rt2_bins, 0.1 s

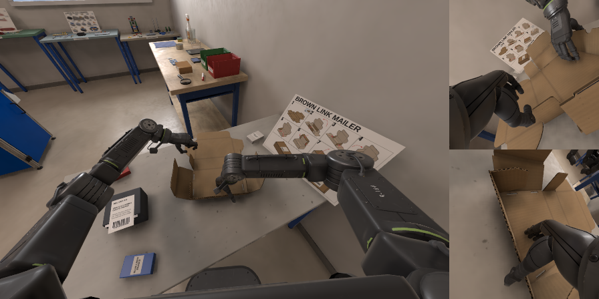R 413 -32 33, -31 -21 -93, 77 52 -38, 81, tips 13 -11 103, 18 90 104, 4 89 105, -10 90 102, -23 88 85. L 607 117 92, 3 -31 -95, -9 95 -31, 15, tips 14 -20 90, 14 -59 92, 6 -37 62, -8 -34 55, -18 -32 50. Base. Camera 134 -5 609, 67 -5 -74, -7 -100 0

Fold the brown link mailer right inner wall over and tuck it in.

0 129 126 129 128 127 140 0 128 128 128 128 128 128 128 128 128 128 128 128 128 128 128 128 128 128 128 128 128 206 128 128 128 128 128 128 128 128 128 128 128 128 128 128 128 128 128 128
